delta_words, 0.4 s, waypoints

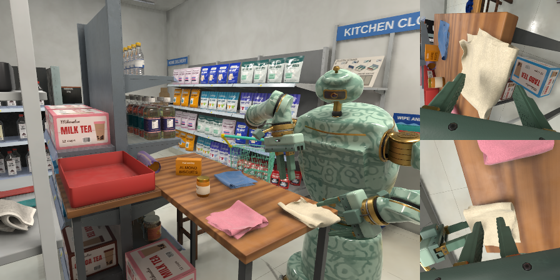R 232 249 713, 13 97 -19, -57 23 79, 21. L 345 361 668, -49 53 69, 30 85 -44, 73. Base. Camera 374, 0 20 98, 100 -2 0

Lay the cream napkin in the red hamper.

L left 5 away 7 tipaway 0 B500500500
